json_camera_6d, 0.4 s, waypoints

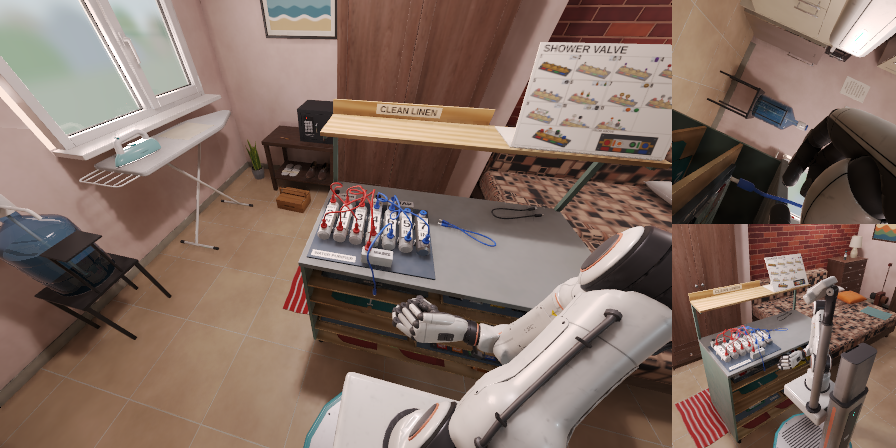R 226 264 759, -40 -42 81, -91 29 -30, 11, tips 24 44 155, 25 90 157, 9 62 105, -14 57 94, -31 55 85. Base. Head 14 43. Camera 1541, 0 -73 -69
{"arm": {"position": [0.226, 0.264, 0.759], "rotation": [0.104, 0.860, 0.499, -0.910, 0.285, -0.301], "gripper": 0.011, "thumb": [0.024, 0.044, 0.155], "index": [0.025, 0.090, 0.157], "middle": [0.009, 0.062, 0.105], "ring": [-0.014, 0.057, 0.094], "little": [-0.031, 0.055, 0.085]}, "base": [0.000, 0.000, 0.000], "head": [0.236, 0.757]}

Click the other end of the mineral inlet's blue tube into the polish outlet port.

{"arm": {"position": [0.172, 0.258, 0.806], "rotation": [0.116, 0.864, 0.490, -0.882, 0.317, -0.349], "gripper": 0.011, "thumb": [0.024, 0.044, 0.155], "index": [0.025, 0.090, 0.157], "middle": [0.009, 0.062, 0.105], "ring": [-0.014, 0.057, 0.094], "little": [-0.030, 0.055, 0.085]}, "base": [0.000, 0.000, 0.000], "head": [0.236, 0.757]}
